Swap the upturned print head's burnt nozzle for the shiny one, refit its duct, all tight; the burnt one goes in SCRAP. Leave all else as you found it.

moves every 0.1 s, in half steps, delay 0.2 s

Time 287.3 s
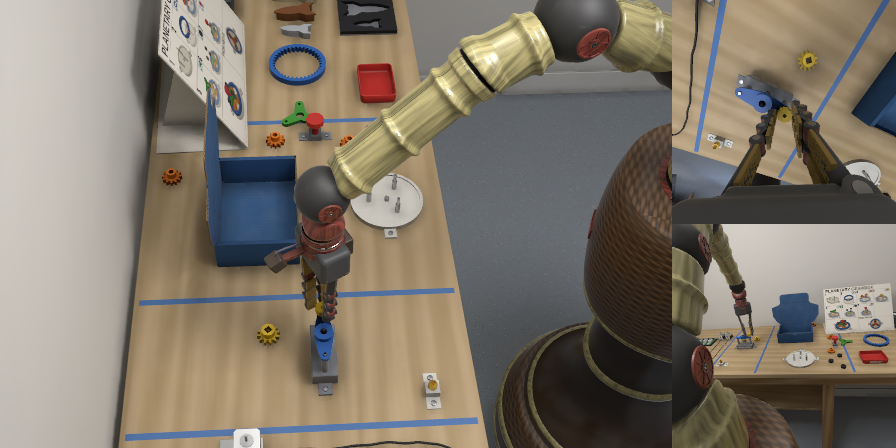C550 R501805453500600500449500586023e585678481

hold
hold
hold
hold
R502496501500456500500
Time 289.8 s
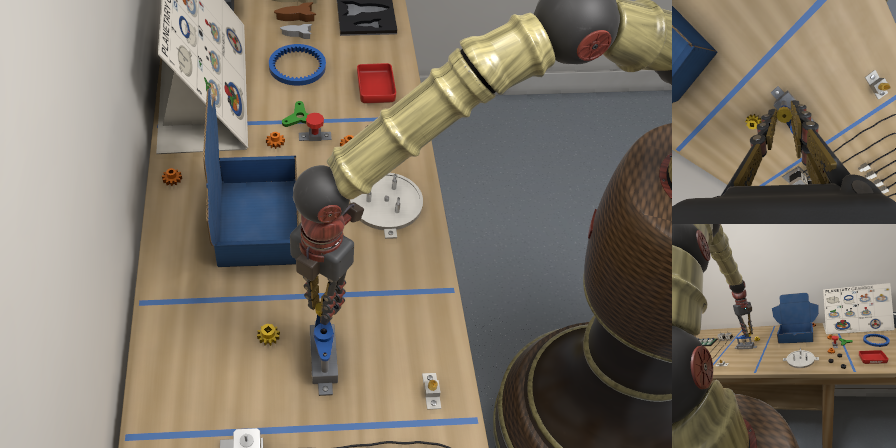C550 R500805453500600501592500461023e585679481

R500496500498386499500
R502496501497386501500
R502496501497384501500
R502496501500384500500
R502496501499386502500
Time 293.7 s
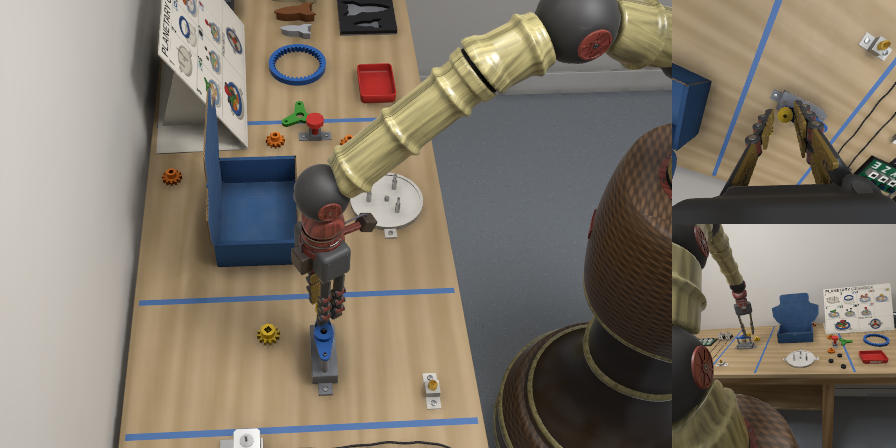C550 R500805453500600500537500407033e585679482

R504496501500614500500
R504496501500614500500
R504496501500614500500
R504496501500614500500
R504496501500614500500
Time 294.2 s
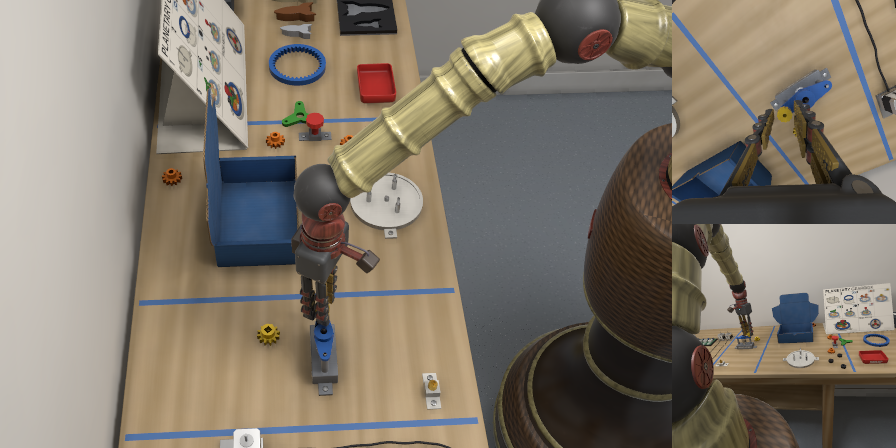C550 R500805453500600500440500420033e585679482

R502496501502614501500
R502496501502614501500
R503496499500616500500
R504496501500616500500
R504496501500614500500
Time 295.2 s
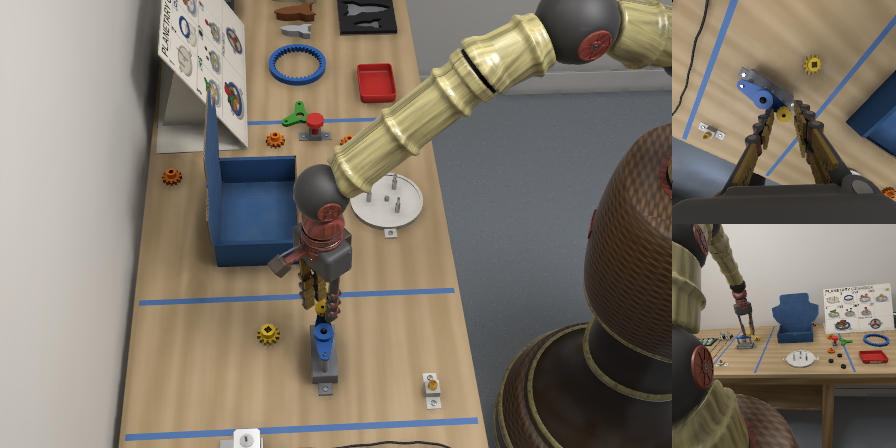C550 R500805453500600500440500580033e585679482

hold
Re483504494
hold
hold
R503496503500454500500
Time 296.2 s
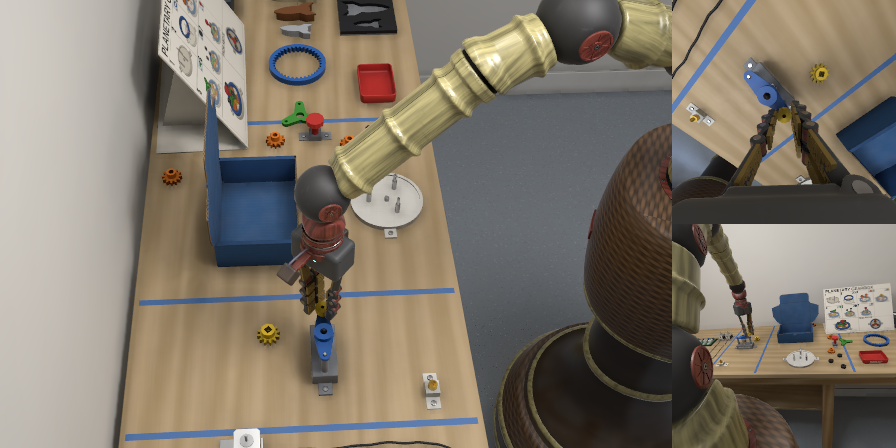C550 R501805453500600500409500542023e586679482

R502496505500384500500
R502496505500384500500
R501496504500384500500
R501496504500384500500
R501496504500384500500
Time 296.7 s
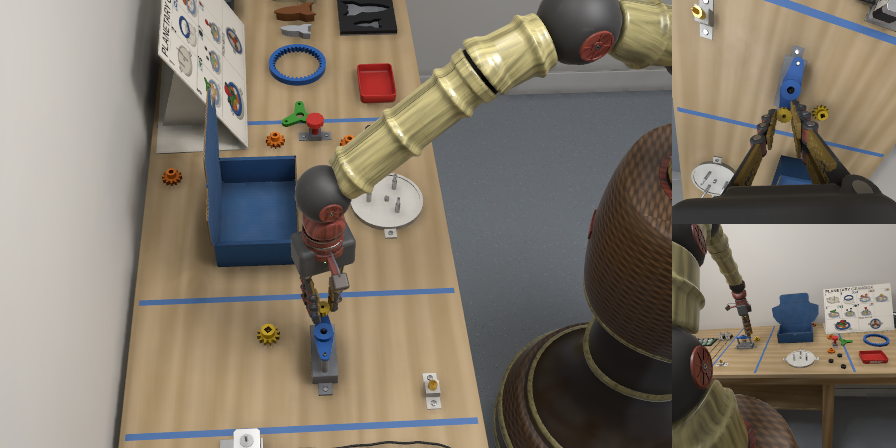C550 R501805453500600500417500445023e586679482

R501496504500382500500
R501496504500382500500
R501496504500384500500
R501496504500384500500
R499496504500384500500
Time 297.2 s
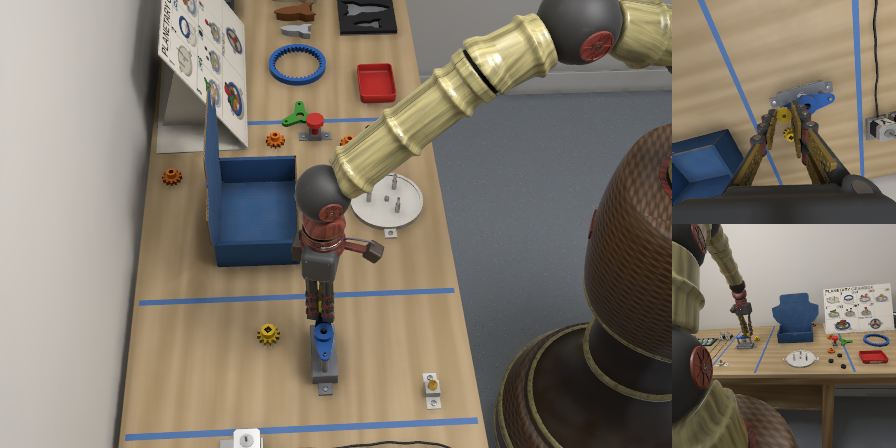C550 R501805453500600500504500400023e586679482

R499496504500384500500
R499496504500384500500
R499496502500384500500
R499496502500384500500
R499496502500384500500
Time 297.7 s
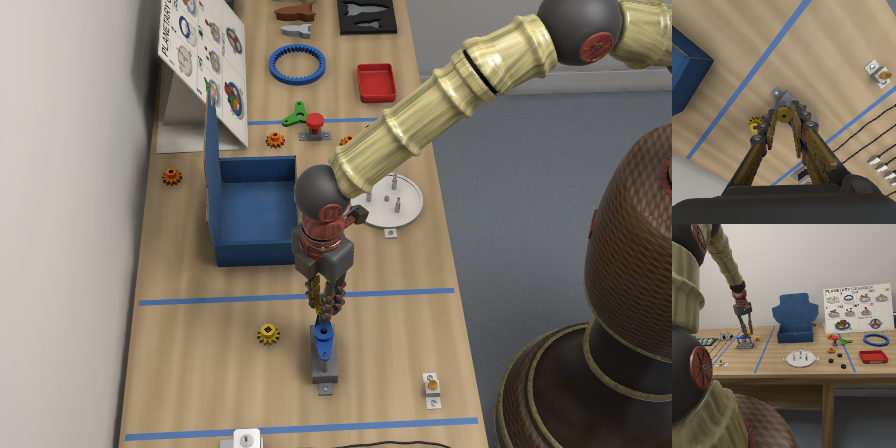C550 R500805453500600500582500443023e586680482

R501496503500384500500
R501496503500384500500
R501496503500382500500
R501496503500382500500
R501496503500384500500
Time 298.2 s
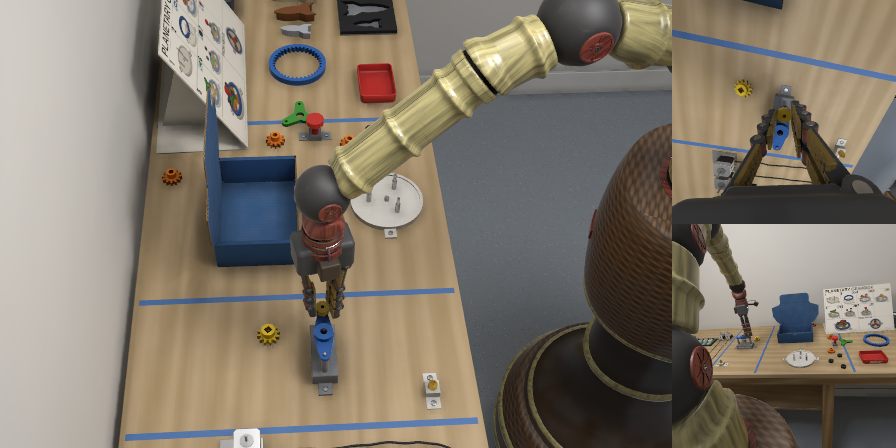C550 R500805453500600500587500549023e586680482

R501496503500384500500
R501496503500390500510
R501496503500416500500
R501496503500446500500
R501496503500474500500
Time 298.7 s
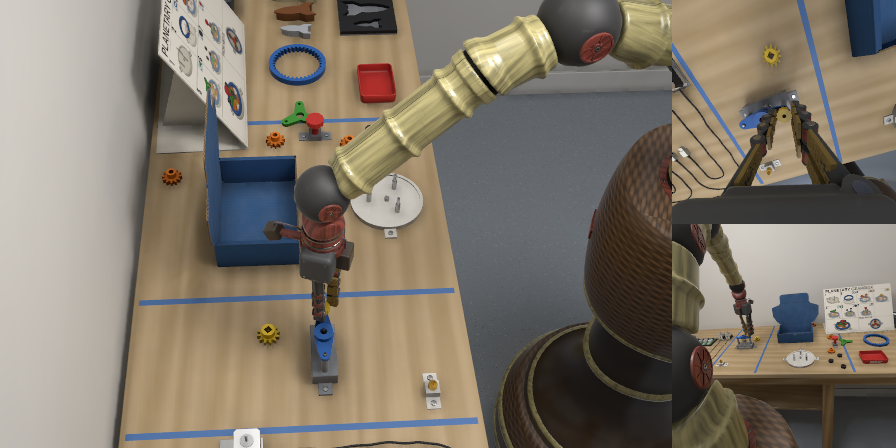C550 R500805453500600500507500600023e586680482

hold
hold
hold
hold
hold
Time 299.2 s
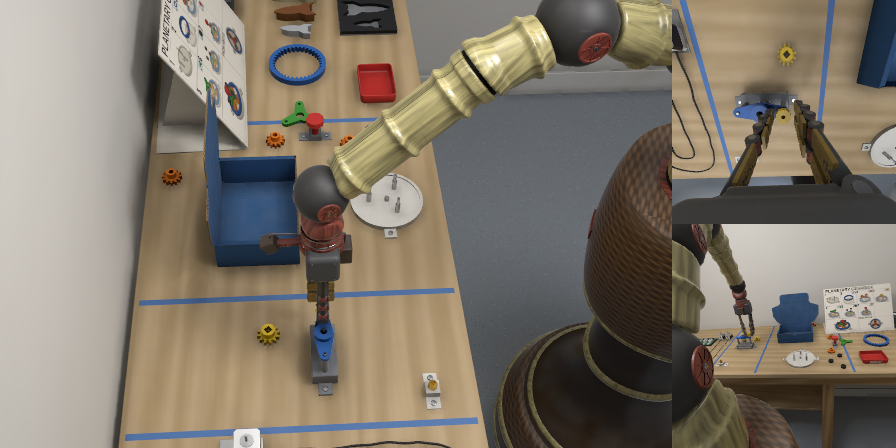C550 R500805453500600500491500600033e586680482

hold
R502496501500544500500
R502494501500590500500
R504494501500612500500
R503494503499614502500
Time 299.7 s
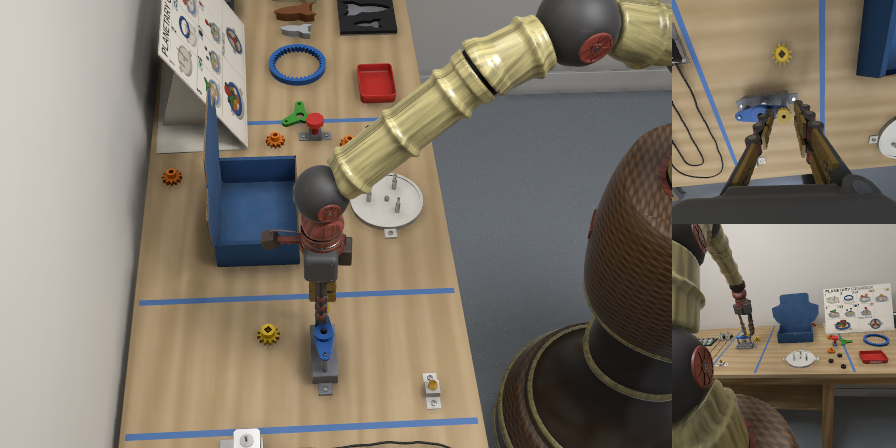C550 R500805453500600500511500599033e586680482

R503496503500616500500
R502496501500616500500
R502498501500614500500
R502496501502614501500
R503496503502614501500
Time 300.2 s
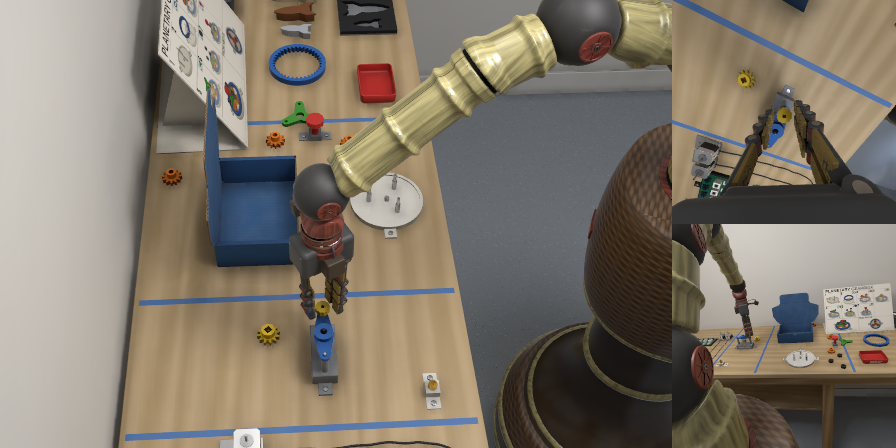C550 R500805453500600500591500543033e586680482

R504496501500614500500
R504496501500614500500
R503496503500614500500
R503496503500614500500
R504496501500616500500
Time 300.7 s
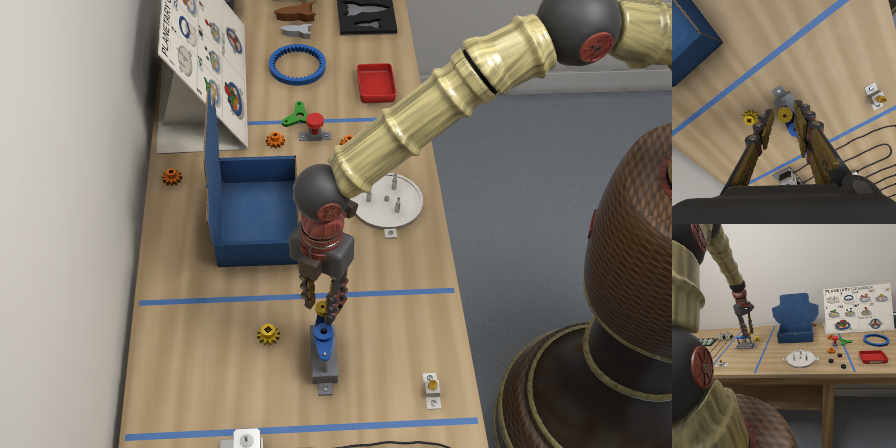C550 R500805453500600500578500437033e586680482

R504496501500616500500
R504496501500614500500
R504496501500614500500
R504496501500614500500
R504496501502614501500
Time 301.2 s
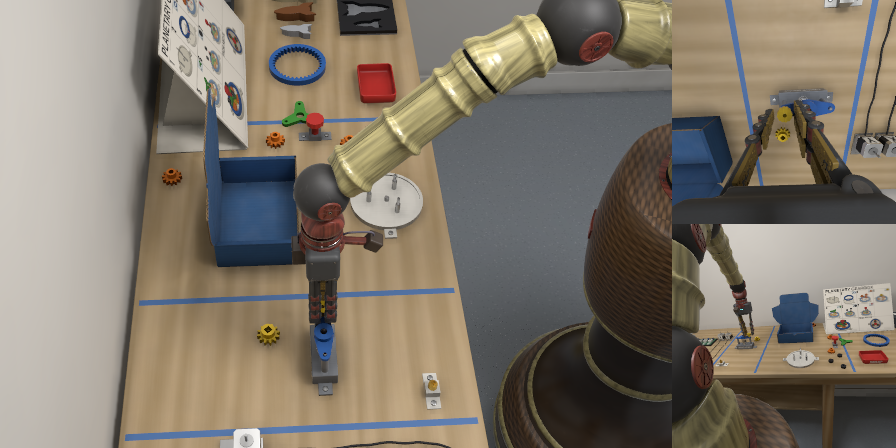C550 R500805453500600500487500401033e586680482

R504496501502614501500
R504496501500614500500
R504496501500614500500
R502496501500616500500
R503496499500616500500
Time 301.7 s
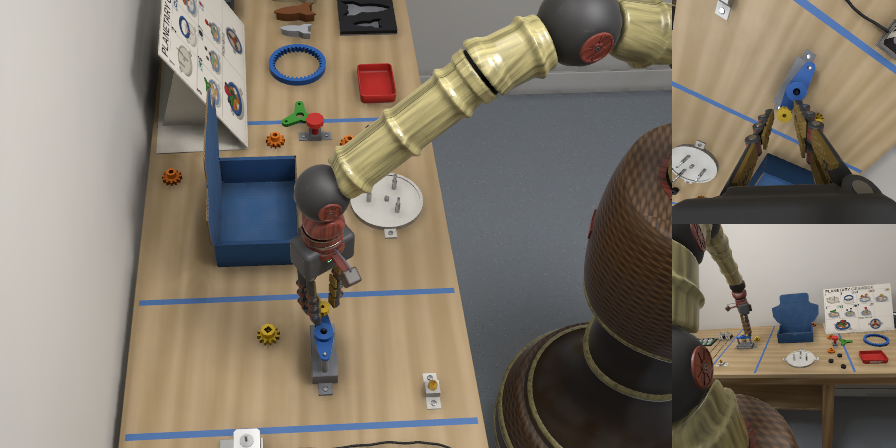C550 R501805453500600500409500459033e586680482

R502496501499614502500
R504496501501614503500
R504494501502614501500
R502494501500610500481
R502496501500582500500
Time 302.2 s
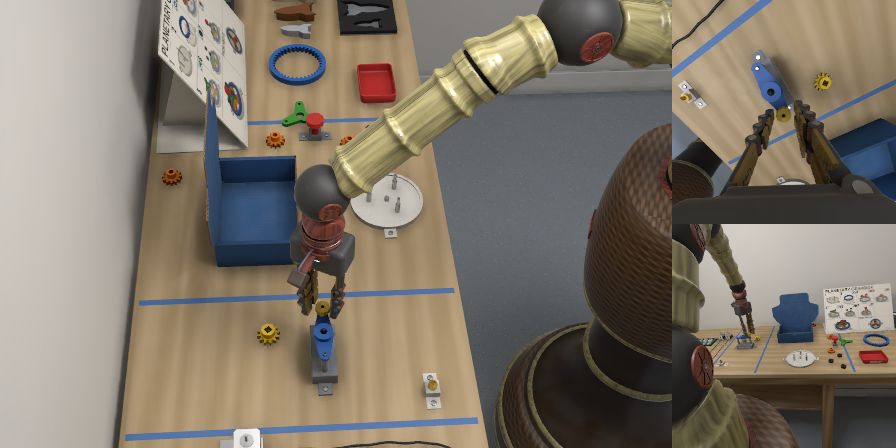C550 R501805453500600500413500548033e586680482

R502496501500552500500
R502496501500524500500
Re489504496
hold
hold
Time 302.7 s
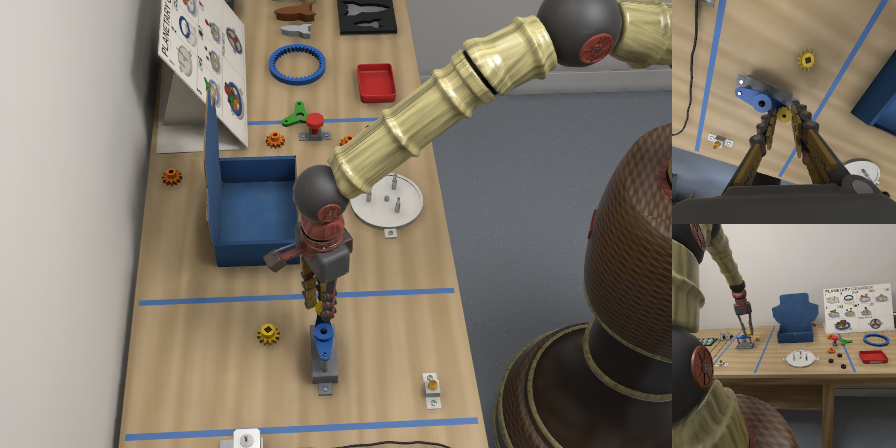C550 R500805453501600500450500586024e586680482

hold
hold
R501496503499454502500
R503496503499408502500
R503496503500386500500
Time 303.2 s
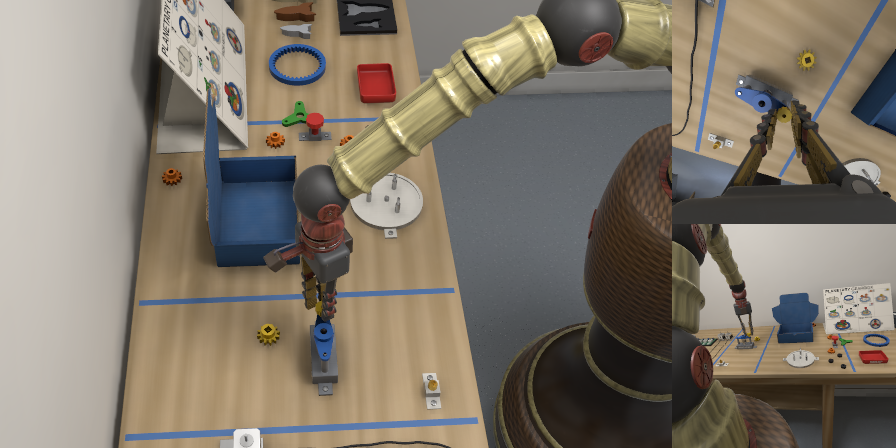C550 R501805453501600500448500585022e586680482

R501496503500384500500
R501496503500384500500
R501496503498384499500
R501496503498384499500
R501496504500384500500
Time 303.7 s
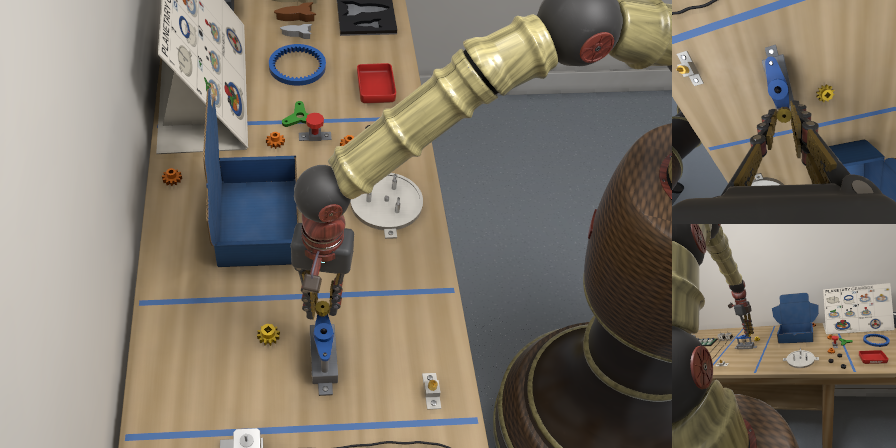C550 R501805453500600500400500493022e586680482

R501496504500382500500
R501496504500382500500
R501496504500384500500
R501496504500384500500
R501496503500384500500
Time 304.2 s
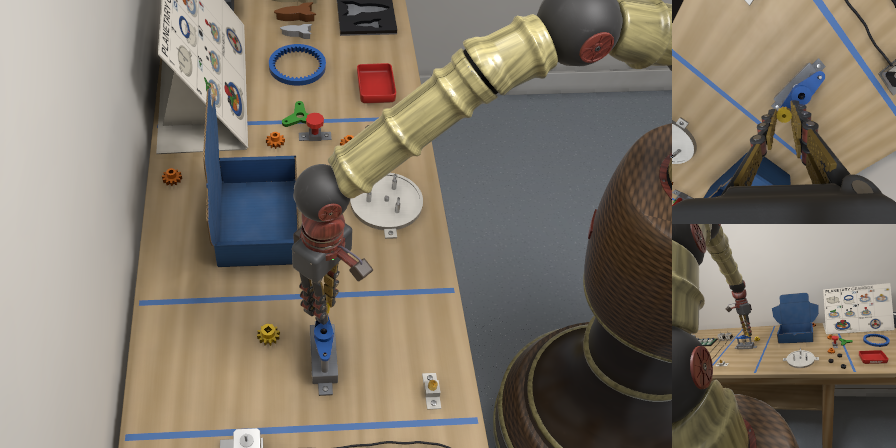C550 R501805453500600500455500411022e586680482

R501496503500384500500
R501496503498384499500
R501496503498382499500
R501496503498382499500
R501496503500384500500
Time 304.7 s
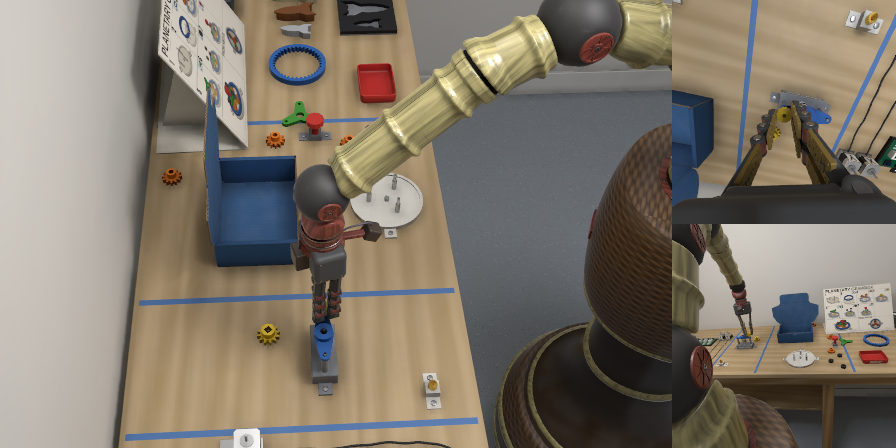C550 R500805453500600500552500415022e586680482

R499496502498384499500
R499496502498384499500
R501496503498384499500
R501496503499384502500
R501496503499384502500
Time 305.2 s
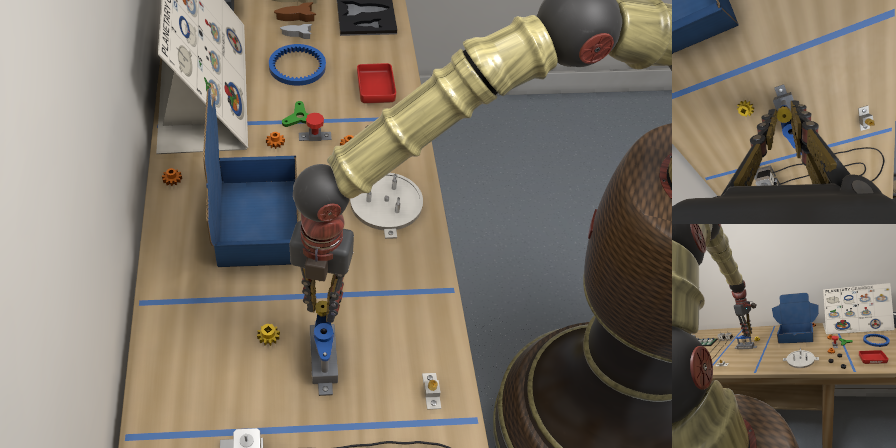C550 R500805453500600500599500490022e586680482

R501496503500382500500
R501496503500382500500
R501496503498384499500
R501496503498384499500
R501496503499388502510
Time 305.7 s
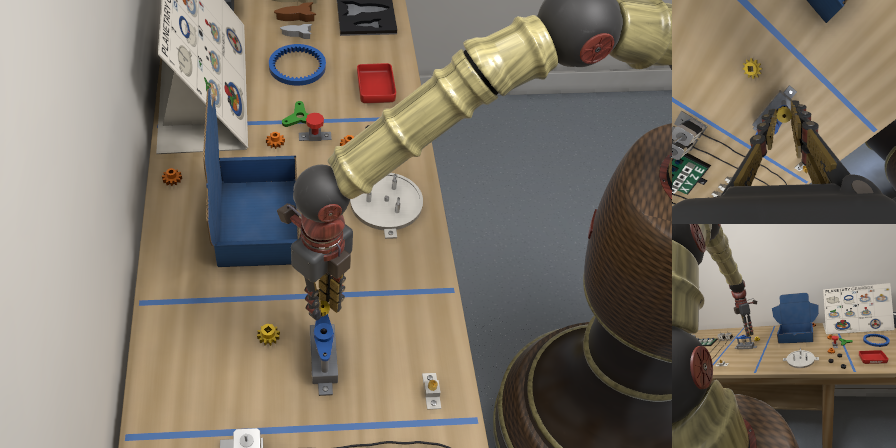C550 R500805453500600500552500585022e586680482

R501496503499414502500
R501496503499448502500
R501496503500476500500
R504496501500490500500
hold
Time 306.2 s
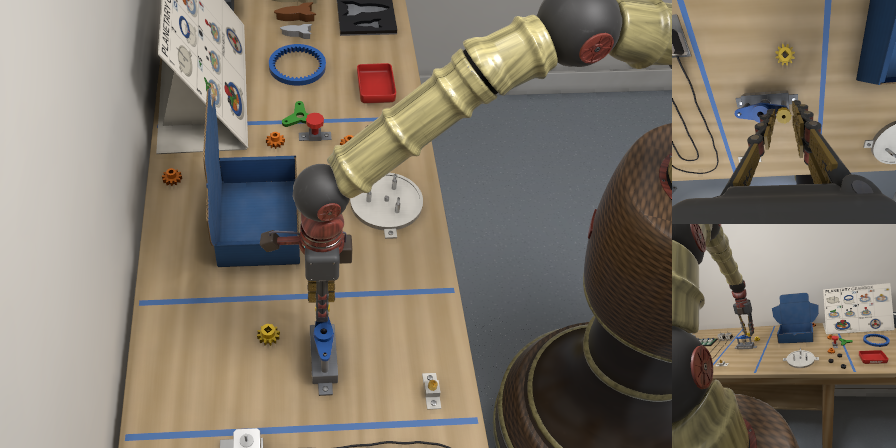C550 R500805453500600500491500600033e586680482

hold
hold
hold
R502496501500546500500
R502496501500592500500
R502496501500614500500
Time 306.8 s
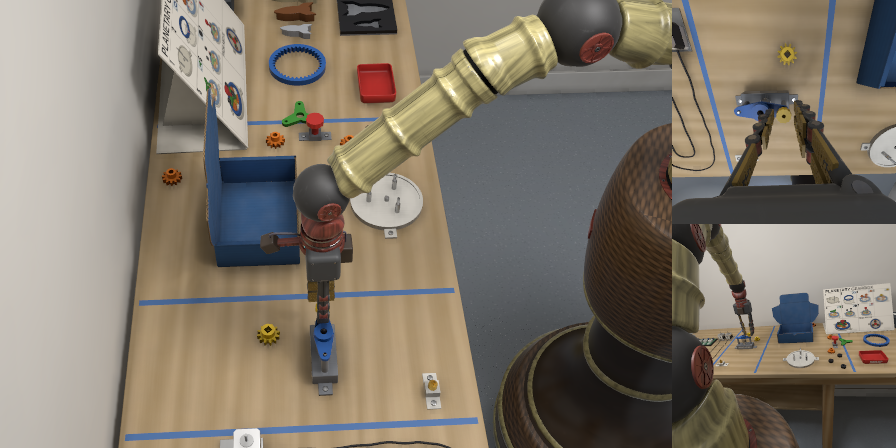C550 R500805453500600500492500600033e586680482

R504496501500614500500
R504496501502614501500
R501496503502614501500
R501496503499614502500
R501496503499614502500
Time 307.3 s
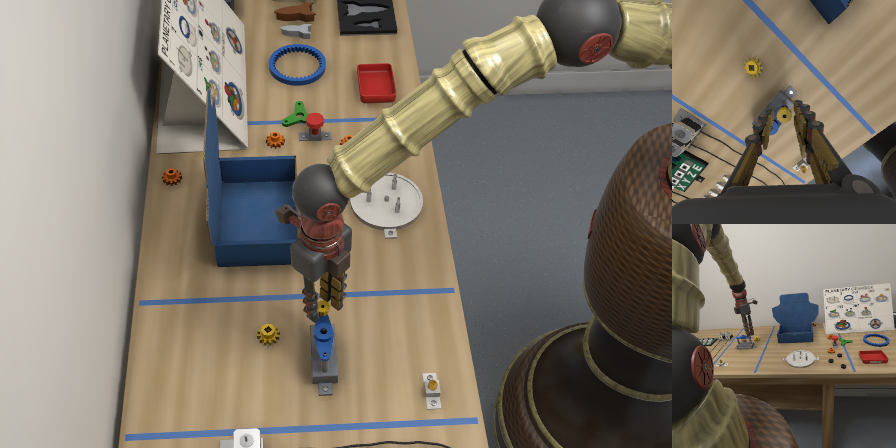C550 R500805453501600500573500568033e586680482

R504494501500616500500
R504494501500616500500
R504496501500614500500
R504496501500614500500
R504496501500614500500
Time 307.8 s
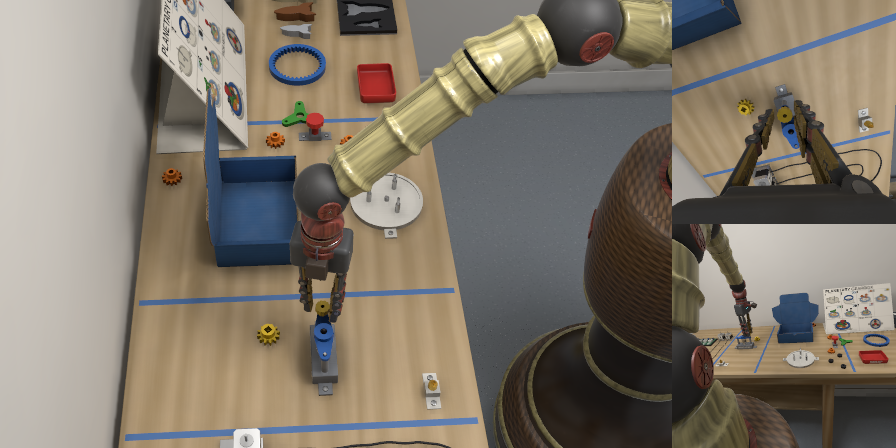C550 R500805453500600500596500473033e586680482

R503496503500614500500
R503496503500614500500
R504496501500614500500
R504496501500614500500
R504496501500616500500
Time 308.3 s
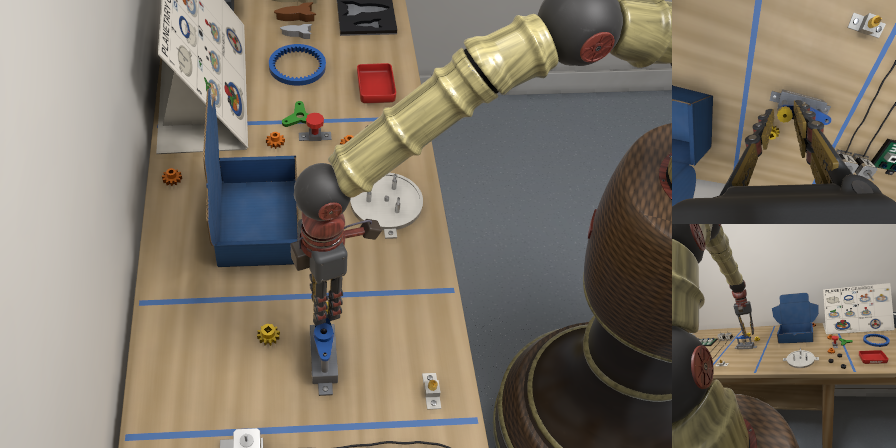C550 R500805453500600500527500404032e586680482

R504496501500616500500
R504496501500614500500
R502496501500614500500
R502496501500614500500
R504496499500614500500
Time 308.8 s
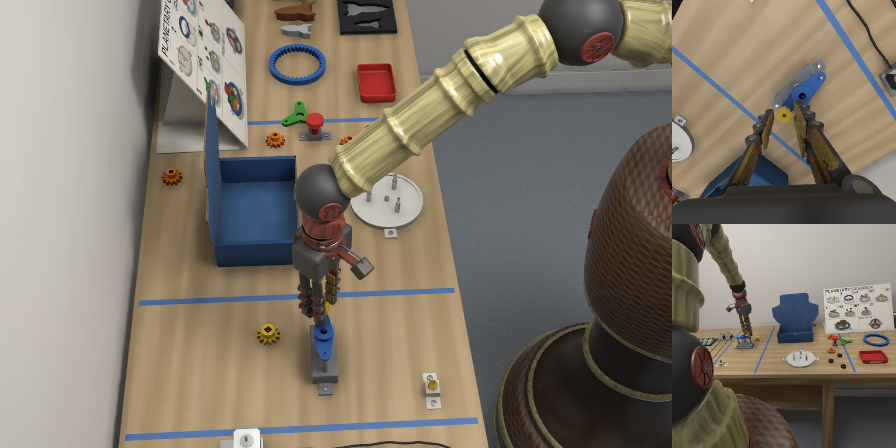C550 R500805453500600500425500434032e586680482

R504496499500614500500
R502494501500614500500
R502496501500614500500
R502496501502616501500
R504496501502610501481
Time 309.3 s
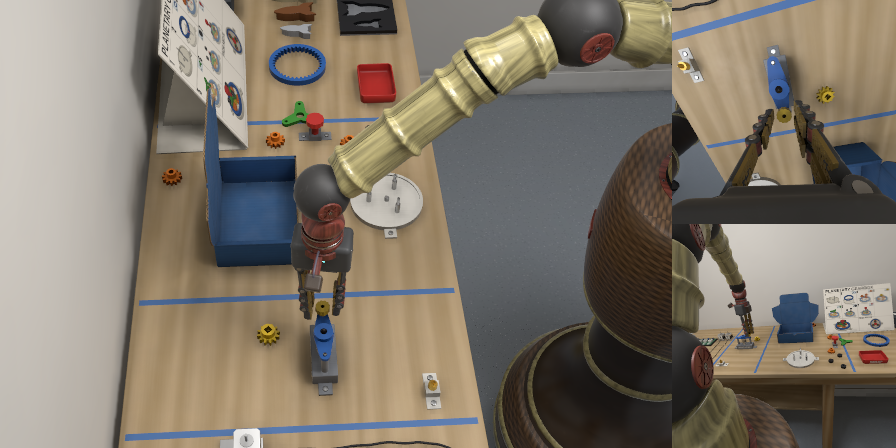C550 R500805453500600500404500529033e586680482

R502496501499582502500
R502496501499550502500
R504496501500524500500
hold
hold
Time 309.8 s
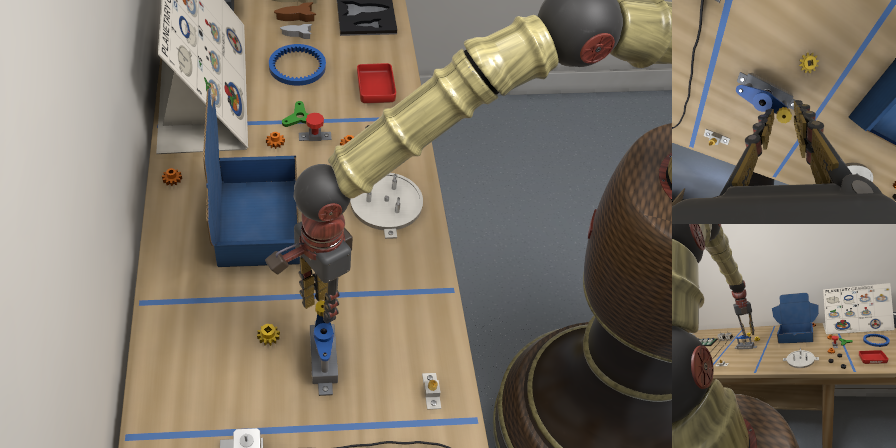C550 R500805453500600500448500585031e586680482

R502496501
hold
hold
R502496501500454500500
R501496503500410500500
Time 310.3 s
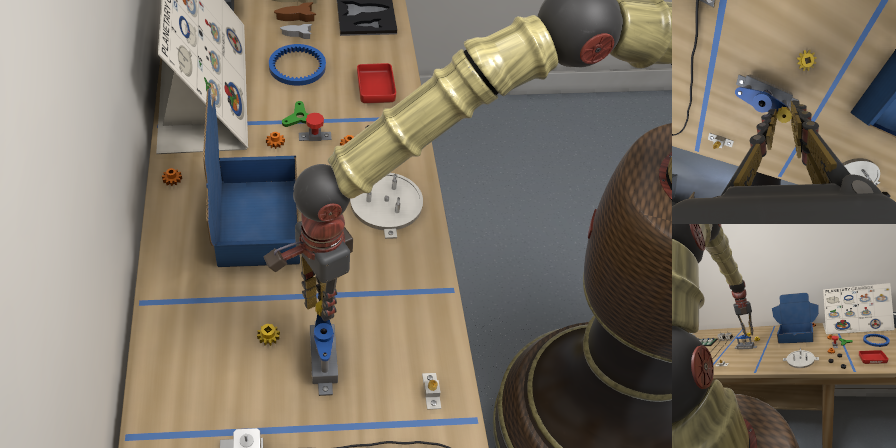C550 R501805453500600500449500586023e586680482

R501496503499388502500
R501496503497386501500
R501496503498384499500
R501496503500386500500
R501496503500386500500
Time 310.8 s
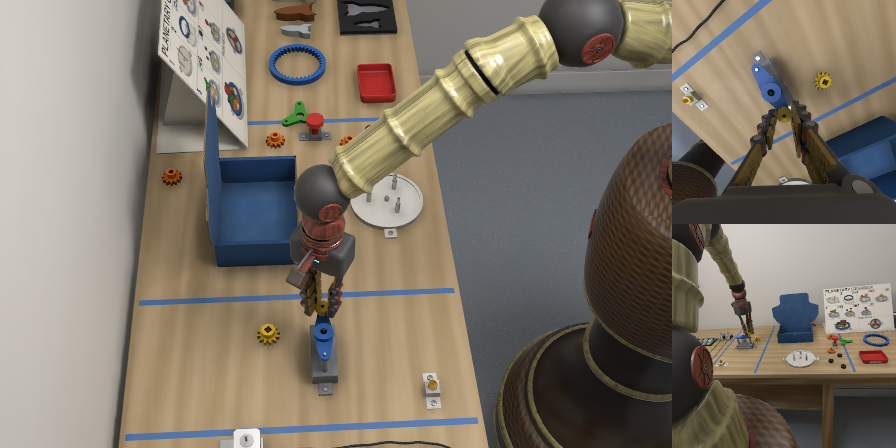C550 R501805453500600500405500532022e586680482

R501496503498386499500
R501496503498384499500
R501496503500384500500
R501496503500386500500
R501496503500386500500
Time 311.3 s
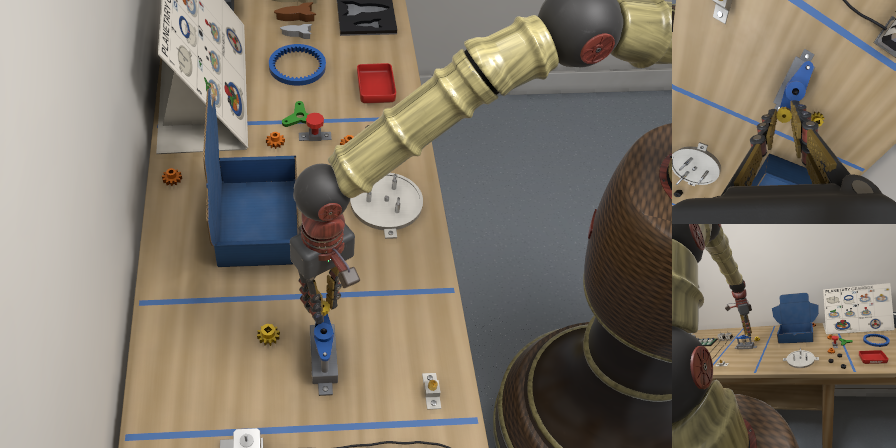C550 R501805453500600500423500436022e586680482

R499496504500386500500
R499496504500386500500
R499496504497386501500
R499496502497384501500
R499496502500384500500
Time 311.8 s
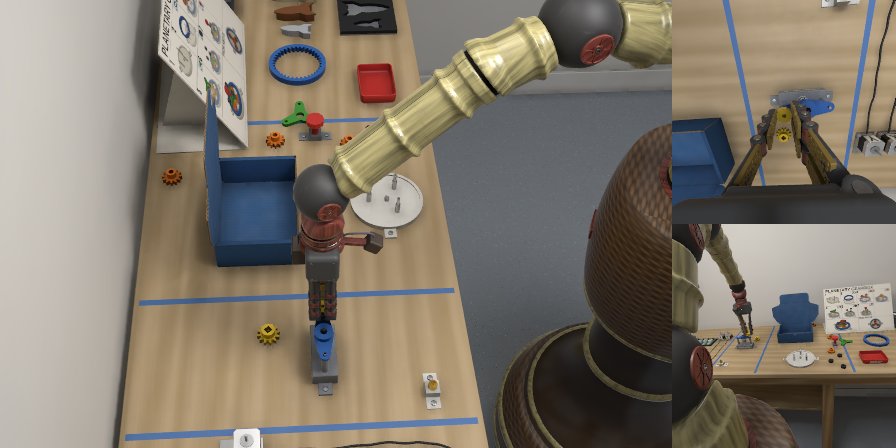C550 R500805453500600500514500401022e586681482

R499496502500386500500
R499496502498386499500
R499496502498386499500
R499496502498384499500
R499496502499384502500
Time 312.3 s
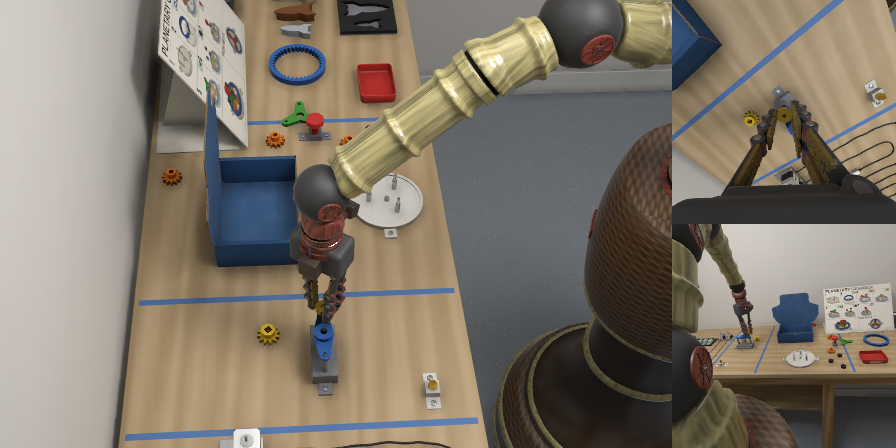C550 R500805453500600500592500461022e586681482

R499496502499386502500
R499496502500386500500
R499496502500386500500
R499496502498386499500
R499496502498386499500
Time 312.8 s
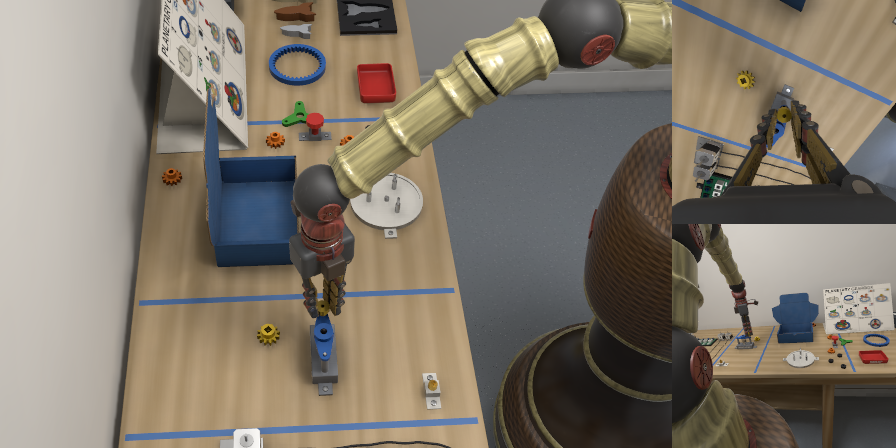C550 R500805453500600500581499558022e586681482

R501496503499390502510
R501496503499416502500
R501496503499448502500
R499496502499476502500
hold
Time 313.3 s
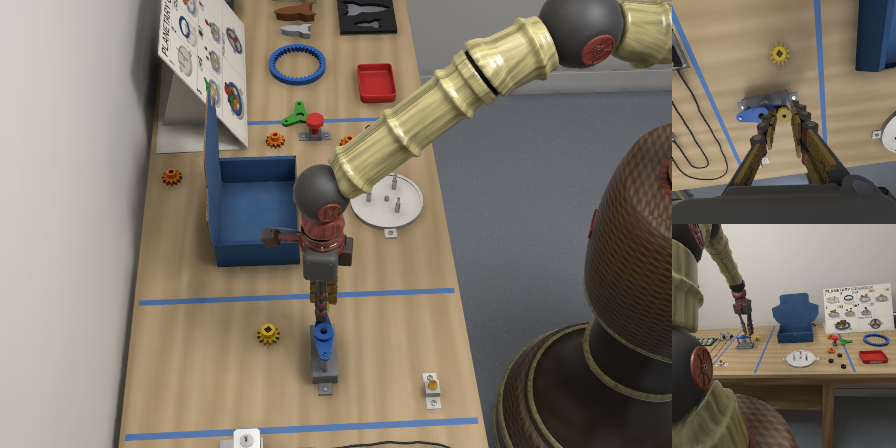C550 R500805453501600500497500600022e586681482

R504496501
hold
Re483502494
Re481504493
hold
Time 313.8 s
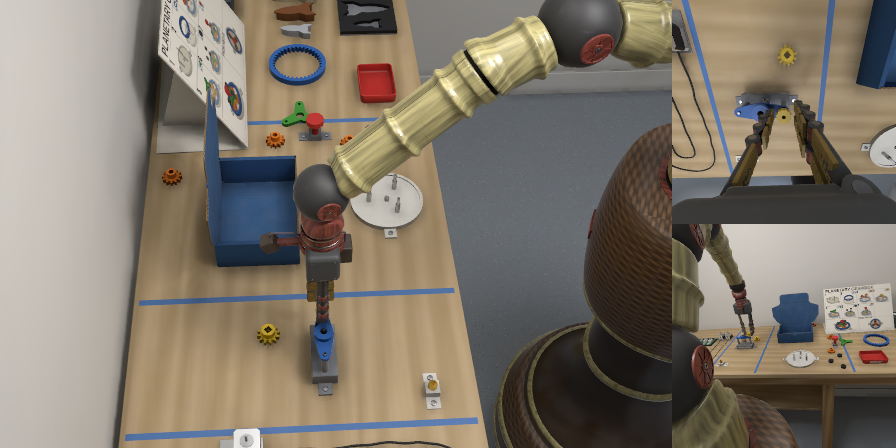C550 R500804453500600500490500600033e587680482

hold
hold
R504494501500542500500
R504494501500584500500
R502494501500606500500
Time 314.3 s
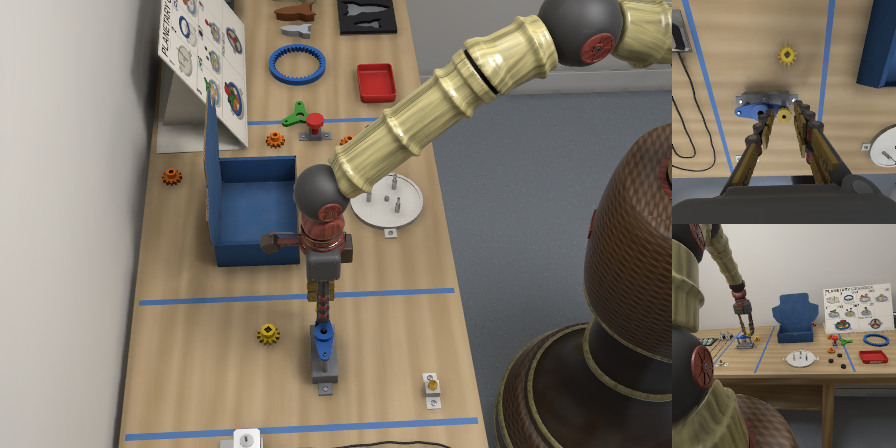C550 R500805453500600500493500600032e586680482

R502496501500606500500
R501496503500606500500
R503496503500606500500
R503496503500608500500
R504496501502608501500
